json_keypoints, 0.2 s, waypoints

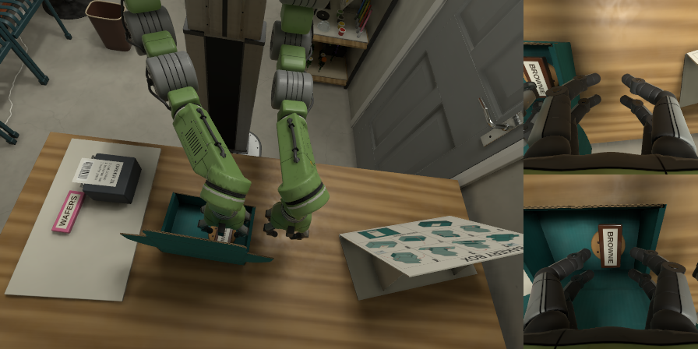R 564 75 923, 0 1 -100, 7 100 1, 55, tips 18 -36 146, 18 35 146, -18 35 146, -18 -35 146. L 559 234 933, 0 7 -100, 8 99 7, 29, tips 18 23 146, 18 -22 146, -18 -23 147, -18 23 146. Base. Camera 756 87 1637, -44 10 -89, -5 99 13
{"right": {"points": [563.6, 74.1, 1043.3, 561.4, 37.4, 923.0, 566.9, 112.0, 923.5], "thumb": [18.5, -35.5, 146.2], "index": [18.4, 35.4, 146.4], "middle": [-18.4, 35.3, 146.4], "ring": [-18.4, -35.3, 146.4]}, "left": {"points": [558.9, 225.4, 1053.0, 561.4, 258.1, 934.9, 557.6, 209.2, 931.6], "thumb": [18.4, 22.7, 146.3], "index": [18.4, -22.5, 146.2], "middle": [-18.4, -22.8, 146.6], "ring": [-18.4, 23.3, 146.0]}, "base": [0.0, 0.0, 0.000]}

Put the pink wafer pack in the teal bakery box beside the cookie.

{"right": {"points": [565.8, 44.4, 1053.3, 562.8, 4.3, 933.1, 568.8, 85.2, 933.4], "thumb": [18.5, -38.8, 146.2], "index": [18.4, 38.5, 146.4], "middle": [-18.4, 39.3, 146.4], "ring": [-18.4, -38.6, 146.4]}, "left": {"points": [559.4, 224.8, 1052.6, 561.9, 257.6, 934.6, 558.1, 208.7, 931.2], "thumb": [18.4, 21.9, 146.2], "index": [18.4, -22.3, 146.1], "middle": [-18.4, -22.8, 146.5], "ring": [-18.4, 23.4, 146.0]}, "base": [-0.8, -0.6, 0.000]}
